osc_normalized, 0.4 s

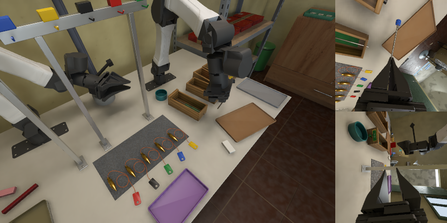R 153 80 923, 74 63 -21, 14 17 98, 26. L 442 330 900, 28 10 -95, 85 44 30, 3. Camera 650 -97 1301, -54 41 -74, 62 78 -2

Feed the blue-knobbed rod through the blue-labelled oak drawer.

[0.012, 0.003, -0.010, 0.006, 0.000, -0.007, 0.31, -0.286, -0.205, 0.154, -0.377, -0.062, 0.540, 1.00]
